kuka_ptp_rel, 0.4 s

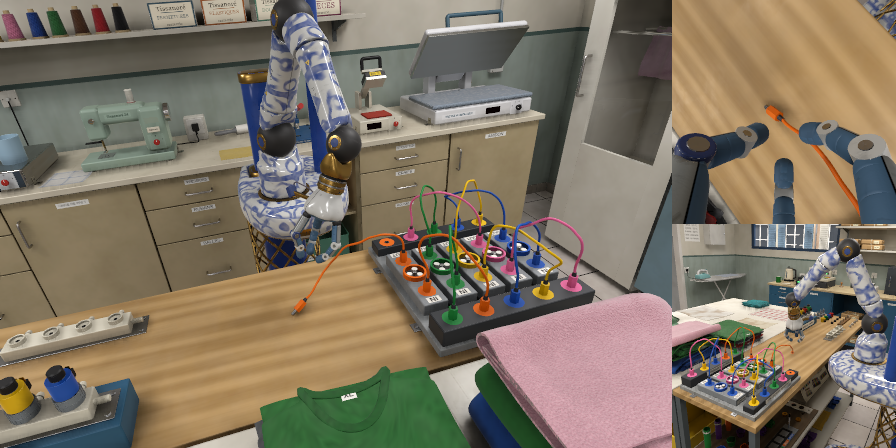R joints -24 21 -11 122 -31 42 -68, 452 -3 126, 10 -39 -91, -25 88 -41, 31, tips 0 -24 146, 21 12 147, -20 12 146. Torso joints 585. Base. Camera 1201 -126 612, -85 21 -48, 28 96 -7

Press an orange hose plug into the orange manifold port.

PTP_REL {A1 -4.90, A2 12.94, A3 -5.64, A4 -1.26, A5 -14.90, A6 -7.39, A7 6.96}
GRIP(31.6)
